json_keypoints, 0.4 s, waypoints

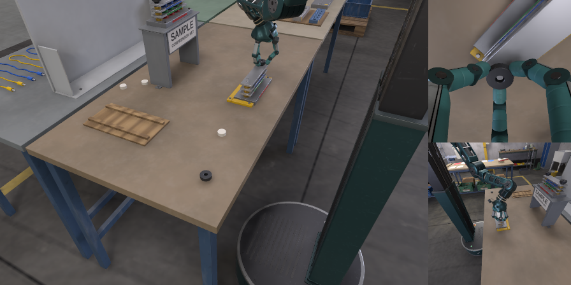R 351 -340 900, 1 -1 -100, 96 28 0, 28, tips 0 -22 152, 19 11 152, -20 11 152. Base. Camera -4 763 1442, 36 -67 -65, -89 -45 -2
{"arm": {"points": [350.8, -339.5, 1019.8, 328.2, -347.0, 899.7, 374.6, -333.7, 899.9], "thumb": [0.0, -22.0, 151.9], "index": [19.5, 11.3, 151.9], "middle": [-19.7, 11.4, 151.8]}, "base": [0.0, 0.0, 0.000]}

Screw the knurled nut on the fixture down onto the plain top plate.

{"arm": {"points": [352.0, -340.5, 1019.8, 327.8, -347.6, 899.7, 376.7, -333.4, 899.8], "thumb": [0.0, -23.9, 152.1], "index": [20.5, 11.3, 151.9], "middle": [-21.6, 12.6, 152.0]}, "base": [0.3, 0.0, 0.000]}
